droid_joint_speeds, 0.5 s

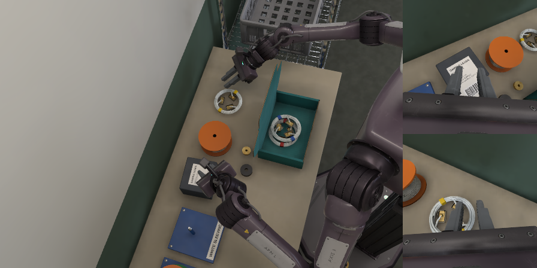R joints 45 23 -57 62 -35 -3 -140, 656 -9 75, 45 66 -60, 83 -56 0, 23. L joints -21 42 25 124 -61 -33 -113, 469 337 183, 67 -15 -73, -22 -98 0, 25. Torso joints 797. Base. Camera 82 573 1441, 34 -24 -91, -78 -61 -14

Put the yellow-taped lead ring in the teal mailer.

[0.01, -0.07, -0.03, -0.13, 0.04, 0.05, -0.05, 0.79, 0.00, 0.00, 0.00, 0.00, 0.00, 0.00, 0.00, 0.77, 0.000, 0.000, 0.000, 0.000]
